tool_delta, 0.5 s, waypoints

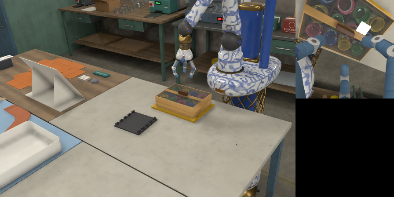R 146 675 1515, -5 100 2, -74 -5 67, 69, tips 0 -45 146, 35 21 146, -36 20 147. Base. Camera 887, -4 47 88, 100 8 0

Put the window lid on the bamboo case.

R501501491500499500499t500503500i500500500m500500500 B500500500
